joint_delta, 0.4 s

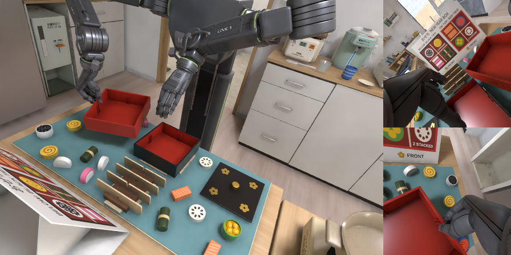R joints 104 40 -123 107 85 -69 119, 475 -162 857, -29 36 -88, 53 -71 -47, 2, tips 14 32 104, 16 48 106, 3 45 105, -10 39 101, -23 41 92. L joints 115 33 -124 137 52 -72 113, 419 85 922, 0 0 -100, -100 0 0, 81, tips 13 10 103, 18 -89 104, 3 -90 105, -11 -90 102, -24 -88 86. Torso joints 677. Base. Camera 927 381 1281, -75 -31 -59, -48 86 17

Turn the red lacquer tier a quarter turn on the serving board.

R465440536382519551082498t498520491i501484494m500496498r499500500l500500500 L499500499500498500501500t500500500i500500500m500500500l500500500 B500500500
